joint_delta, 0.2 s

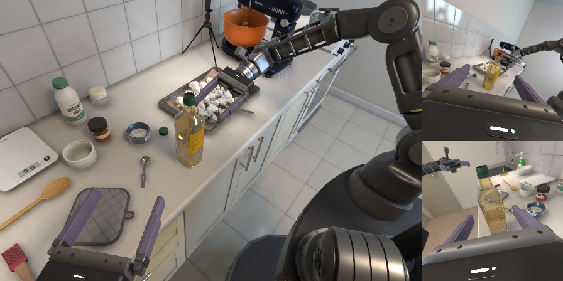R joints -5 39 -3 93 60 65 57, 552 62 183, -2 94 -34, 100 2 0, 96. L joints -57 -65 -79 101 3 73 96, 399 417 263, 59 -80 -7, -80 -59 10, 110. Torso joints 595. Camera 170 466 653, 45 -50 -74, -69 -72 7

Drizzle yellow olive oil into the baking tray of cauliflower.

R471525498499530472481500
